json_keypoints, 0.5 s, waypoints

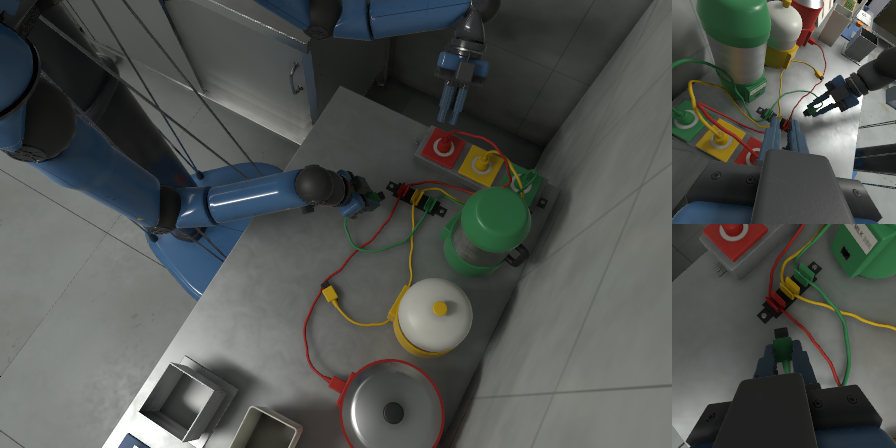R 520 -6 59, 43 32 -84, 65 -75 5, 24. L 643 150 224, -1 -78 -62, -99 -9 14, 14. Base. Camera 609 -449 1174, -12 31 -94, 96 28 -4
{"right": {"points": [468.4, -45.4, 160.2, 505.7, 10.3, 58.2, 534.8, -23.2, 60.2]}, "left": {"points": [644.6, 244.7, 298.7, 626.1, 148.9, 226.8, 659.5, 152.1, 222.0]}, "base": [0.0, 0.0, 0.000]}

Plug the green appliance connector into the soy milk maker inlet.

{"right": {"points": [504.9, 4.9, 163.9, 561.3, 32.2, 60.4, 567.6, 2.8, 60.5]}, "left": {"points": [725.3, 131.2, 380.3, 722.6, 54.7, 286.6, 750.1, 65.4, 281.9]}, "base": [0.0, -0.2, 0.000]}
